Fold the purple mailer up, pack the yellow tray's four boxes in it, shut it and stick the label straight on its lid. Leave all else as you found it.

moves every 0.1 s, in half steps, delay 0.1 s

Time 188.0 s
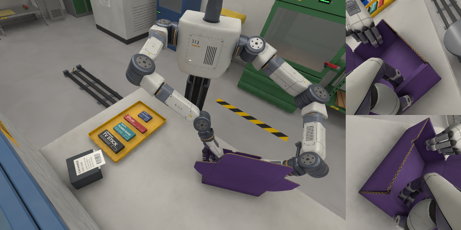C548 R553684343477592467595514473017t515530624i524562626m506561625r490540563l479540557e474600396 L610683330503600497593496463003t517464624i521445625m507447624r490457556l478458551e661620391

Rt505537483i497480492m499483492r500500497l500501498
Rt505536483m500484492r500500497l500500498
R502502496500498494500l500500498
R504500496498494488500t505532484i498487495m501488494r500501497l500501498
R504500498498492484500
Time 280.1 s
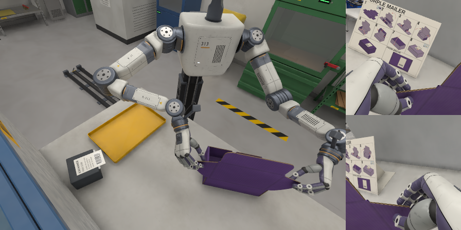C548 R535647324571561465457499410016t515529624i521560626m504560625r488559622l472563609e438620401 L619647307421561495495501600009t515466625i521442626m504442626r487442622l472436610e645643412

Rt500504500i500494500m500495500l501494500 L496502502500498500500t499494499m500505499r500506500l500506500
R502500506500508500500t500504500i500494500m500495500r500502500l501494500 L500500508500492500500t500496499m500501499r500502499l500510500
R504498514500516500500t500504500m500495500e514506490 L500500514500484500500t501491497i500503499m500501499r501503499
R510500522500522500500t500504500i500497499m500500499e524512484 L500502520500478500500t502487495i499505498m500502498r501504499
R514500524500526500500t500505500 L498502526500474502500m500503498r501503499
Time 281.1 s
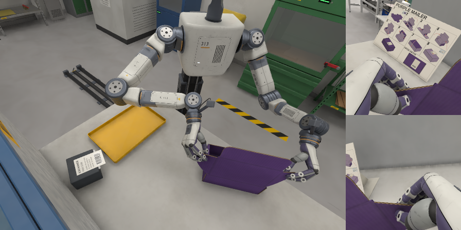C548 R539649330557561445431498427000t514537624i521550625m504553626r487558622l471550610e450628394 L617649315426561470464502593000t514462624i520449625m504447625r488445623l473451610e646657427

R538500513498528498500t503510497l503500500e576522467 L472502522500474500500t504490497i500508496
R538500509498528498500i500491497 L468502520502474502500
R538500505500528498500 L466500518502474502500i500510496m500501499
R538500501500528498500 L464500514500476502500
R546498499498524498500i498489496l505500499e590538493 L460502513500476502500t498491497
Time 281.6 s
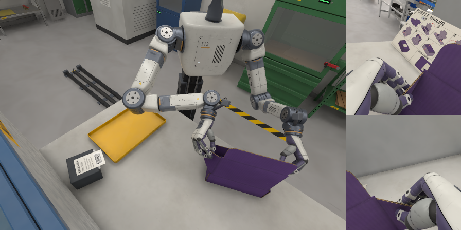C548 R547649334539561431413499450000t515539623i522552626m504552626r487556621l471549609e468634386 L612648321438561451439502579001t518461624i521442627m504447625r488449621l473451610e639665433

R560488497494514494500i498490496m500497499r500499500l500500499e609600539 L464502508502480502500e464514500
R536494496498514496500t500511496m499500500l499500500e623652596 L468502504502486502500e480506498
R508508498502514500500t498512496m500496498l498502500e593620595 L472504502500494502500t495492497i500516495m501505498e488502498
R498512498502508502500e543554549 Lt493492497
R502504496r500499500l500500501e510512512
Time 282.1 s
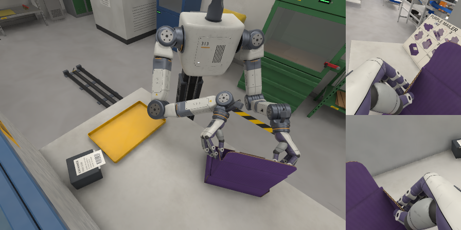C548 R552648333527561425406499465001t518538624i521555627m504551625r487555621l473549609e493658399 L608648322447560440426502567004t520460624i521438628m503444626r488449621l473451610e631668434

Rl500501500 Lt492493498
hold
Rt500509497i500490497m500498499l500499500 Lt494495498i499515496m500505498
R502502498500488500500t500503499i500496499m500499500l500499501 L494504498500514500500t498497499i500506499m500502499
R492502498500480500500t500499500i500501500m500501500r500501500l500501501 L502504496500520500500t501500500i500499500m500499500r500499500l500499500
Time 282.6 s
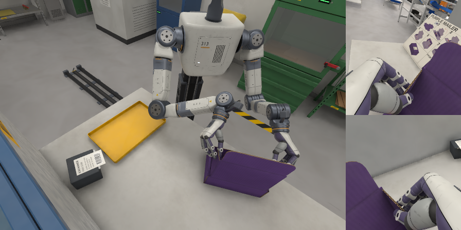C548 R551648333526560425406499466001t518537624i521555627m504551625r487554621l472550609e494659400 L608648322447560440426501567005t519461624i521438628m503444626r488449621l473451610e631668434

R484500498500476500500t499497500i499502500m500503500r500504500l500504500 L508504492502524500500t501503500i500497500m500497500r500497500l500497500
R482500500500476500500t500495500i499505500m500505500r500506500l500505500 L512502490502526500500t500505500i500496499m500494500r500494500l499495500
R480502498500476500500t499484500i500520498m500515500r500511500l500521500 L520502488500526500500t497518500i500487498m500485499r500487500l500479501
R478502496502478500500t498473500i500534495m500526500r500522500l500528500 L522500488500524500500t497528500i499479496m501480499r500476501l499471500
R478500496500478500500t498479500i500530494r500520501l500523500 L520500488500522500500t497522500i499479495r500479501l500475500
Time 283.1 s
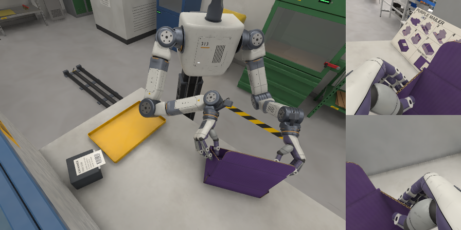C548 R547649333540560431414498448022t517526624i520565628m504561625r487563621l472563610e483660403 L611649320436561453442501581026t518472624i521428627m503433626r488439621l472437611e640664434

R476500494500478500500t498489500i500514498m500516500l500515499e440488509 L518500486500522500500t498512500i500490498m500487500
R476500492500478500500t499498500i501500502m500508500r500508500l501508499 L518500484500522500500i500500501m500493500r499490500l501492499
R478496490500478500500i501495502 L518498482500520500500t499501500
R474488500500482500500 L526488490498516500500i500503501
R466478514500486500500 L536476500498514500500r500499500
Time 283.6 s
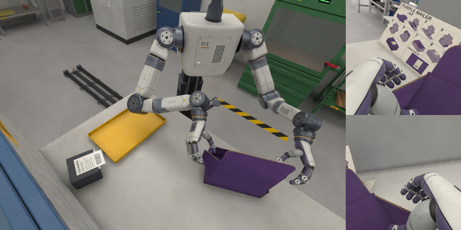C548 R542648332553561441426498433058t515511624i521584625m504583625r487583622l473585609e468658406 L615648317428561466458501591058t516489624i521416625m504417625r487417622l472415609e648658430

R460470525500490500500 L546470507500510500500
R458468525500492500500 L548466507500508500500
R464486504500486498500 L536488492502514502500
R472510478500476498500e434470525 L520510468500524502500
R473524462498472498500e434466527 L509524454500528502500
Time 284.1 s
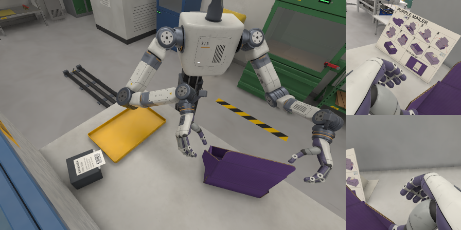C548 R533642336559560446433499426058t515511624i521583625m504583625r487583622l473586609e455653410 L625642318425560473468501595058t516489624i521417625m504417625r487417622l473414609e655651428

R473526458498472496500e442466525 L505526452500528502500
R475526462498472496500 L505524456500528504500
R476522464498472496500 L509522458500526504500
R478520468498476498500 L508520464500522502500
R480516470498480498500 L506520468500520500500
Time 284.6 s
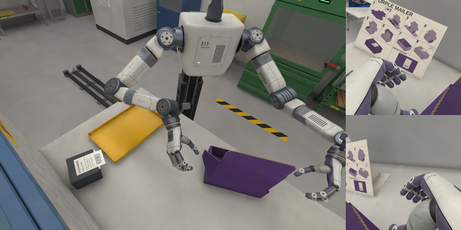C548 R527649326573558464457499410058t515511624i521583625m504583625r487583622l473586609e440645416 L627649306418557496495501600058t516489624i521417625m504417625r487417622l473414609e649639412

R488510482500488498500 L502512482500512500500
L502504494
hold
hold
hold
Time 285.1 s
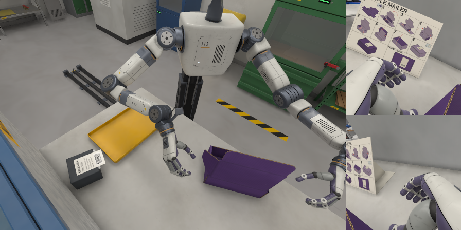C548 R525651324576557469463499407058t515511624i521583625m504583625r487583622l473586609e437641416 L628651303418557502503501600058t516489624i521417625m504417625r487417622l473414609e645629404

hold
R498502498
R500502498
hold
hold
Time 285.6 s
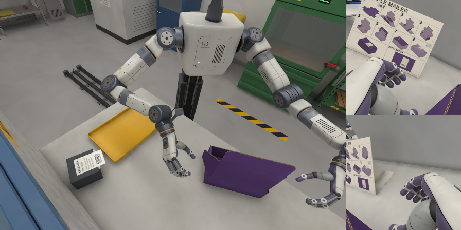C548 R525651323576557469463499407058t515511624i521583625m504583625r487583622l473586609e437641416 L628651303418557502503501600058t516489624i521417625m504417625r487417622l473414609e645629404

hold
R520500496500502500500 L480500496500502500500
R542500489500504500500 L460500493500504500500
R554500487500504500500 L450500493500506500500
R554500489500504500500 L454500499
R550500503500504500500 L462500515500504500500
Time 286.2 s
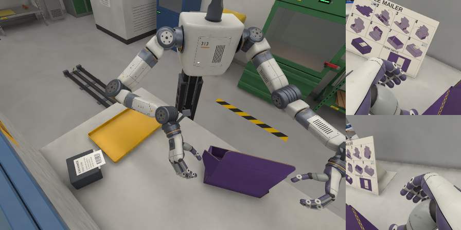C548 R530651322576557468462499408058t515511624i521583625m504583625r487583622l473586609e444645412 L622651302418557503505501600058t516489624i521417625m504417625r487417622l473414609e643630403

R544498517e530516488 L472500530
R540496521 L474494534500500500500
R540492515 L470492530
R542492505 L466492522
R540492499t503498500 L466494514
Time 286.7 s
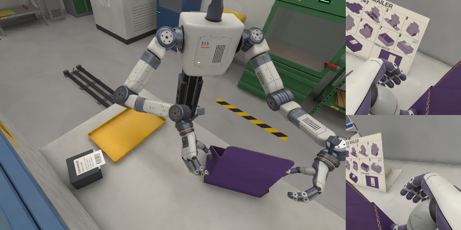C548 R543650324575557466460499409056t513512624i521583625m504583625r487583622l473586609e453650408 L612650308418558505506501600057t513488624i521417625m504417625r487417622l473414609e643640409

R528494498 L476496508t503502501
Rt505498500 Lt504502501
Rt506498501
Lt504500500
R502502500t504506501i500493501m500494501r500494500l500494500 Lt503496500i500506500m500506500r500506500l500505500
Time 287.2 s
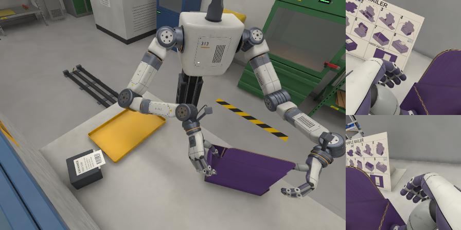C548 R549649324575557467460499408057t513511624i521583625m504583625r487583622l473586609e457651406 L608649310418557505507501600058t513490625i521417625m504417625r487417622l473414609e643643411

R508502500500500496500t501512500i500487500m500488500r500488500l500488500 L492502502500500504500t502489500i500512500m500512500r500512500l500511500
R514502500498500492500i500488500m500488500r500488500l500489500 L486502504502500508500t501489500i500512500m500512500r500512500l500511500
R516502498496500492500t500511500i500488500m500487500r500488500l500489500 L484502506502500510500t501489500i500512500m500512500r500512500l500511500
R516504496496502492500t501510500i500489500m500488500r500487500l500488500 L484502506500500510500t501490500i500512500m500513500r500513500l500511500
R516504496498502492500t501510500i500489500m500489500r500489500l500488500 L484504504500500508500t501490500i500512500m500512500r500511500l500511500
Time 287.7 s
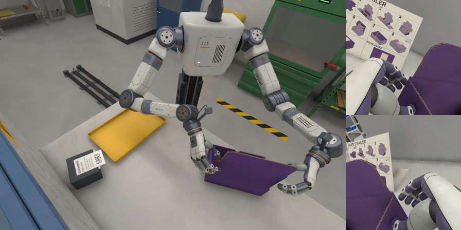C548 R551649325577554466460500408035t514521624i521571625m504572625r487572622l473574609e459653407 L606649311416554506507500600037t514480625i521428625m504428626r487428622l473425609e642644412

R516504496498500492500t501510500i500494500m500494500r500494500l500495500 L484504502500500508500t501495500i500506500m500506500r500506500l500505500
R514502494496500492500t501501500i500499500m500499500r500496500l500496500 L484502502500500510500t502493498i500502499m500501499r500503499l500506500
R514502494496500492500t502506498i499497499m500498499r500496500l500496500 L484502502502498510500t503479493i500508496m500504497r501505498
R514502494496500492500r500497499 L486502500502498508500t505469486i499515493m500508495r501507498
R514502494496500490500t502509498i500494499m500495499r501496499l500494500e510508502 L486500500500500508500t505470486i499516493m500509495r501507498
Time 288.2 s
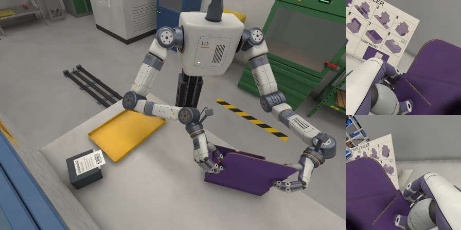C548 R555649323581547464460500408016t514530625i521561625m504561626r487560623l472561609e462656408 L602649312412547506507500600014t514468623i521440625m504439625r487439622l472439610e640647413

R512502494496500490500t502510498 L488500498500500510500t504480491i499515495m501509497r500505498l501504499
R510500494496500492500i500495499r501497499 L486502498500500510500t504480491i500516494r500506498
R508500494496500492500t501507498i500494498m501497499r500497499 L486500498500500510500t504478490l501504499
R510500492498500492500t501507498i499494498m501497499l502498499 L484500498502500508500t504476489i500518493m500510497
R510500490t502508498m500497499l502497499 L486500496t503479491i499516494m500509497
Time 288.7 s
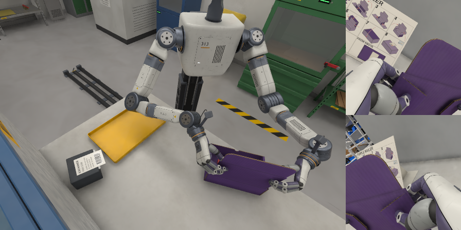C548 R557649321584540463460499408005t514536623i521556625m504556625r488556621l471556610e464658409 L599649311408539506506501600002t515460621i520444624m505444624r487444621l473442609e637649413

R510500492500500496500t502509498i499493498m500497499 L484500496500502502500t503482493i499515494m500508497
R510500494t503511497 Lt502487496i500511496m500505498r501503499
Rt503510497i500494498 L488500500t502492498i501508497m500503499r501502500l500501500
Rt502506498i500496498m500499499l501499500 Lt501495499i501506498m500502499r500501500
Rt502503499i501498499m500499500 Lt501498500i501505499m500501500
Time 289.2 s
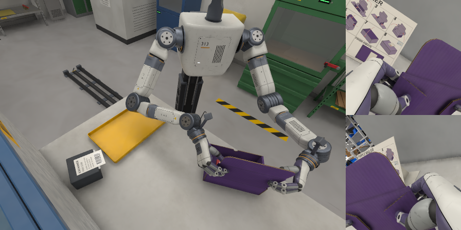C548 R558649320585538463460500408004t513536623i520556625m504555625r488556621l472556609e465659409 L598649310408538506507501600002t514461622i520444625m504444624r488445621l473443609e636648412

Rt502501500i501499500m499500500r500501500 Lt501500501i501503499
Rt502502500i500497499l501498499 Lt501500501
Rt502504500m500499500 Lt501500500i500502499
Rt501504499i500498499m501500500l500498499 Lt501500500i500501500m500499500r500499500
Rt501503499i500499500l500499500 Lt501501500i499500500
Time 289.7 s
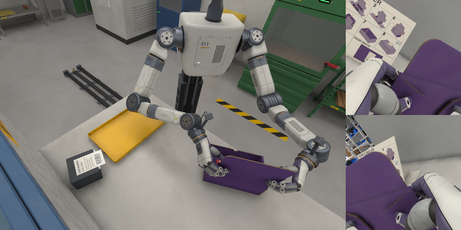C548 R559649320585537463460500408007t514534624i521556625m503556625r488556621l473556609e466659409 L597649310407537506507501600006t514465624i521444625m504445625r488445621l473444609e636648412

Rt501502500 Lr500499501
Rt501501500i500499500 Lt501498500i500502500m500502500r500499501
Rl501498499
Rt501501500i500500499
Rt501501500i500501500 Lt500497499i500503499r500501500
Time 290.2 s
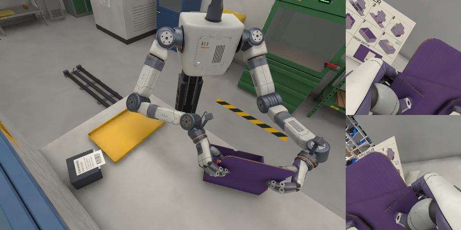C548 R559649320585537463460500408008t514533624i521556625m504556625r488556621l472556610e466659409 L597649311408537506507501600007t514466624i521444625m504445625r487443622l473444609e636648412

Rl500499500 Lm500502499
R500500500i500499500 Li500502500m500502500
Rt501502499 Lt500498500i500501500
Ri500499500 Lm500501500l500499500
Lt500499500
Rt501503499
Rt501506499i500498500m500499500
Rt501507499i500497499
hold
Rt501505499m500499500
Rt501504499i500499500
Rt501503499 Lt500499500
hold
Rt501502500i500499500
Li499500500
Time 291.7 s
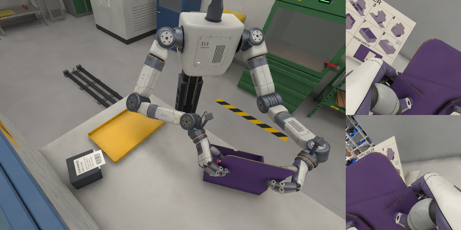C548 R559649320585537463460500408007t515533624i521556625m504555625r488556621l472556610e466659409 L597649311408537506507500600007t514467625i521445625m504446625r488444622l473443609e636648412

Rt500502500i499500500m499500500 Li499500500
R500500502t500501500i500500499m500501500l500499500 L502500502t500499500i501500500
R498500506t500499500i500501500r500501500l500501500 L506500504t500501500i501499500m500499500r500499500l500499500
R496500508500500504500t500497499i501503500m501503500r500504500l500503500 L508500506500500498500t500503500i501497500m500496500r500496500l500496500
R494500510502500506500t500495499i500505500m500505500r500506500l500504500 L510500506500500494500t500505500i500495500m500494500r500494500l500494500
R492500510504500508500t500484499i500517500m500516500r500515500l500520499 L512500504500500492500t500516499i500486500m500481499r500483500l499486501
R490498510504502508500t501470499i499523501m500528500r500527500l502530499 L512498504500500490500t500529498i499472499m500471499r500477500l499477501
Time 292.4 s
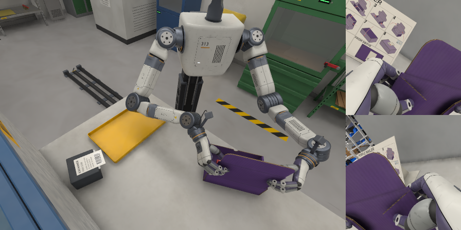C548 R558649321584539463460499408015t515529624i522559625m505559625r488560621l472559610e465659409 L599649312408539506507500600015t515471625i522441626m504442626r488441622l473439609e637649413

R490498508504502510500t501470498i500524500m500524500l500528498 L512498502500500490500t501530497m500476500l498477500
R488498508504500510500t501477497r500514500l501514498 L514498502498500490500t501524496i499484499r500487500l501487499
R488498506504498510500t503488497l500503499 L516498500498500490500t503513497i500495500r500492500l502495499
R486500506504500510500t502500500 L516498500500500490500t500496501l502498500
R486498506504500508500t501509502l500499501 L514498498500500490500t499489503
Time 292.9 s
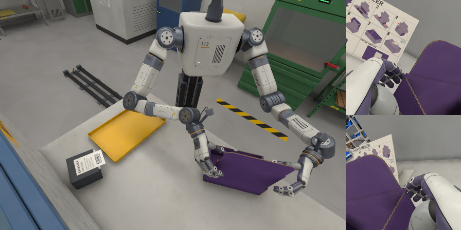C548 R555649324581547464459499409076t516495622i521586625m504586625r487586621l473590608e462656408 L602649312412547506507501600077t515505622i521414625m504414625r487417622l472414609e640647413

R484498504504500508500t500511503 L516498496500498490500l500498500
R484498502504500510500 L516498494500498490500
R480500500504500510500t498505501e482480492 L518498492500500490500
R470500502504500506500e470480500 L528500490500502492500t500499500
R458500507502500504500 L540502485
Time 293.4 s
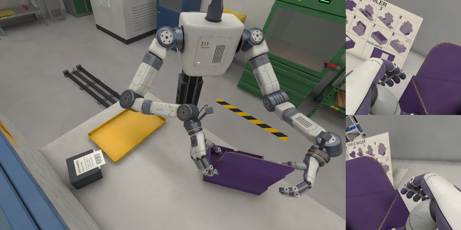C548 R550649325576556466460499409068t517503625i521587625m504586625r487587622l473589609e458653406 L607649311417555505506500600068t515496624i521413625m504413625r487413622l473411609e642644412

R454500515 L546502491500500498500t500497500
R460500519t500502500 L544500499
R478500514 L528500502
R492500506
hold
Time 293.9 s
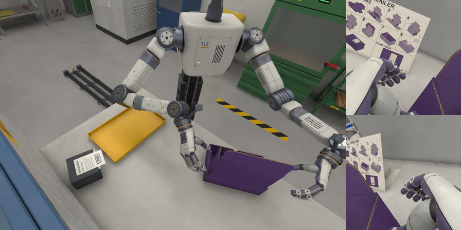C548 R541649328575557467459500409066t515506625i521587625m504587625r487587622l473589609e449650411 L617649310418557506507500600065t515493624i521413625m504413625r487413622l473411609e645640410

R500502498
R496500498t500503500i500495500m500495500r500495500l500497500 L500496500t500494500i500506500m500506500r500506500l500504500
R476500500 L500482502t500488500i500512500m500512500r500512500l500510500
R450500501t500504500i500495500m500495500r500495500l500497500 L498466502498500498500t500493500i500508500m500508500r500508500l500507500
R426494497506498502500t500503500i500497500l499497500e436452523 L494456500t500490499i500505499m500502499r500505500l500505499
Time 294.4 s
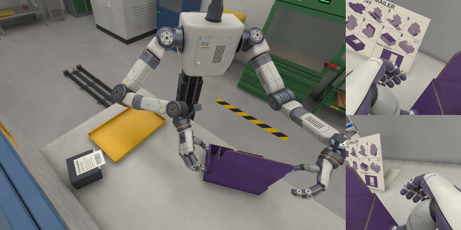C548 R539649328575557467459500409060t515508625i521583625m504583625r487583622l473586610e447649412 L617648309418557506507500600054t515488624i521419625m504419626r487419622l473416610e645639410

R416486489512494506500t500504500 L494450500t500498500i500503500m500503500r500503500l500503500
R444468471528488512500t500502500i500498500m500499500 L494442500500502500500t500497500l500503500e512476492
R485450454542482517500t500512498i499493499m500496499 L496438500t501490499i500506500m500504500
R517438444550478519500t500503500i500498500m500498500 L500434498500502498500t500499500i500501500m500501500
R533442446552476521500t500499500i500502500m500501500 L498436498500502498500
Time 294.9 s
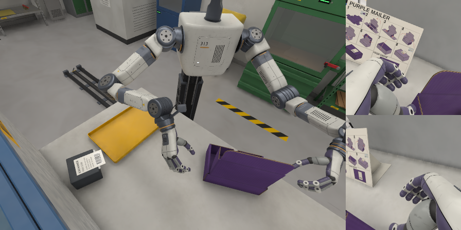C548 R524643323572568484466514407050t515514624i521578625m504580625r487581622l472583610e439633407 L615633310419558506508501600038t515479624i521426625m504425625r487425622l473423609e648634408

R535442448552476521500 L490436500498502498500
R535442452548476519500 L482442502496504496500
R541448457542480517500 L470454502496508492500
R549458461536484516500 L462470503496510490500
R562470469528488514500 L458482503494512490500
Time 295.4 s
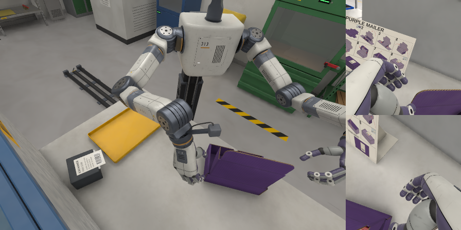C548 R533629312558575532480551416052t515514624i521580625m504581625r487581622l472583610e466614380 L612618310421561507511503599039t515480624i521426625m504426625r487425622l473423609e647627404

R578482481518492510500 L458486503492512490500
R584492491 L458490505494510490500
R570498495 L460494505494510490500
R546500497 L468496504496508492500
R520502500500502500500 L480498502498504496500
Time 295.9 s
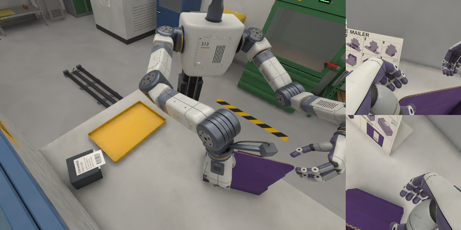C548 R552624308550573547482562423052t515514624i521580625m504581625r487581622l472583610e492601372 L601615311429569511522507597039t515480624i521426625m504426625r487425622l473423609e643624400

hold
hold
hold
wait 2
R500498500 L502500500
hold
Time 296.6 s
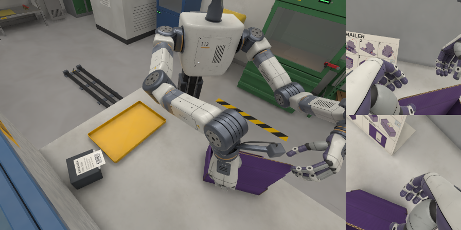C548 R554624308550573546481562424052t515514624i521580625m504581625r487581622l472583610e494600372 L599615311430570512524507597039t515480624i521426625m504426625r487425622l473423609e643624400

hold
R502500500
hold
L498502502t500496500i500504500m500505500r500505500l500504500
L490510502r500506500
L480520502i500504500m500505500r500506500l500504500
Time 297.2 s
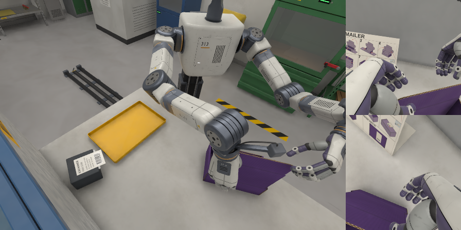C548 R554624308550573546481562424052t515514624i521580625m504581625r487581622l472583610e494600372 L599615311430570512523507597036t515478624i521428625m504428625r487428622l473425609e643624400

L472526504t500496500i500504500m500505500r500506500l500504500
L470530504i500504500m500505500r500506500l500504500
L472528504t500497500i500504500m500505500r500506500l500505500
L476526502t500496500i500504500m500505500r500506500l500505500
L484516502t500496500i500504500m500505500r500506500l500505500
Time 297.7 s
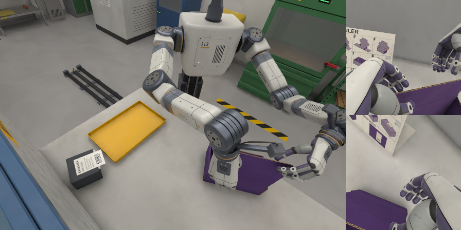C548 R554624308550573546481562424052t515514624i521580625m504581625r487581622l472583610e494600372 L592622312430570512524507597024t515474624i521434625m504436625r487437622l473432609e641630402

Lt500496500i500504500m500505500r500506500l500505500
Lt500496500i500505500m500505500r500506500l500505500
Lt500496500i500505500m500505500r500506500l500506500
Lt500496500i500505500m500505500r500505500l500506500
Lt500496500i500505500m500505500l500506500
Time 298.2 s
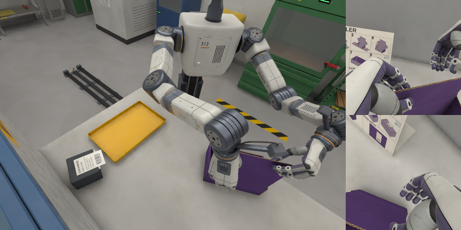C548 R554624308550573546481562424052t515514624i521580625m504581625r487581622l472583610e494600372 L591624312430570512524507597010t515467624i521441625m504444626r487446622l472440610e640631402

Lt500496500i500505500m500505500l500506500
Lt499496500i500505500
Lt499495500i500505500
L500502504492500502500t500495499i500503499m500502499r500504500l500504500
L502502508484500504500t502481493i499509496m500506497l500504500
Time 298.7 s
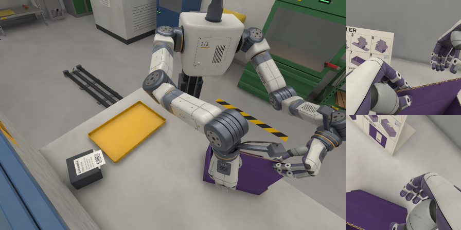C548 R554624308550573546481562424052t515514624i521580625m504581625r487581622l472583610e494600372 L591624312430570511524508597000t515463625i521447626m504448626r487449622l472447610e640631402

L504502512478500504500t504469484i499516491m501510494
L504504514474500506500t505464480i498520490m501511494r501507497
L504504516472500508500i499522489m501512493r502508496
L504504516472500508500m500513493
L504504516472500506500t503467482r502506497
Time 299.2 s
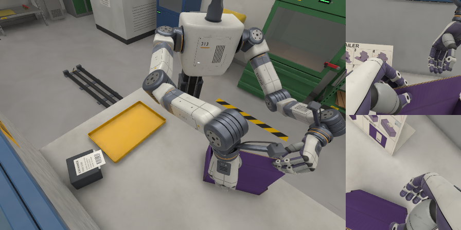C548 R554624308550573546481562424052t515514624i521580625m504581625r487581622l472583610e494600372 L591624315427568498523528593000t517459623i521447625m504449625r487452622l472451610e642641408

L502506516472500506500
L502508518472500508500
L502510518472500508500i497523488r500503498
L502512516472500506500
L500514516472500506500
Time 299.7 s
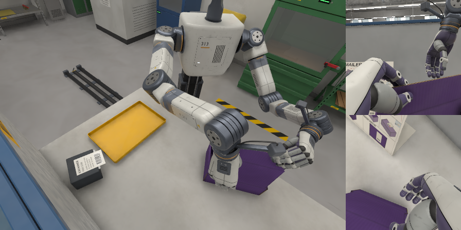C548 R554624308550573546481562424052t515514624i521580625m504581625r487581622l472583610e494600372 L593625319422559479520555581000t519459623i522446626m508450625r488454621l472451610e641651417

L500516514472500506500
L500520514472500506500
L500526512474500508500t499468482i497525487m497513493
L500530510474500508500
L498536504472500506500
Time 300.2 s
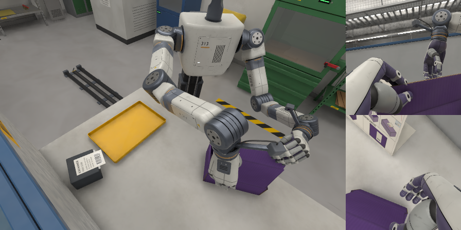C548 R554624308550573546481561423052t515514624i521580625m504581625r487581622l472583610e494600372 L594626323419548466516573566000t519458623i522445626m507450625r488455621l472451610e636661425

L496542496472500506500t498470483i497527486m501511493e472522518
L494548490474500506500t501469482i497524489m502510494e478516514
L494552488474500504500e480512510
L494556486476500506500e476510504
L492560484476502506500m500514493l501503499e476508498
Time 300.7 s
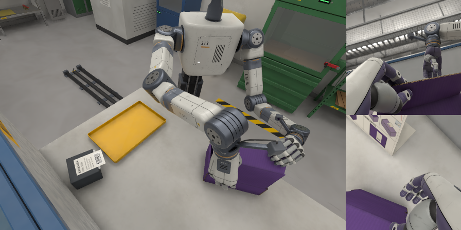C548 R554624308550573546481561423052t515514624i521580625m504581625r487581622l472583610e494600372 L594631324417530454510591541000t520455622i521444626m505446626r486449623l472449610e630665429

L492558484480502506500e482504494
L494552486486500504500e482502494
L496540490496500504500
hold
hold
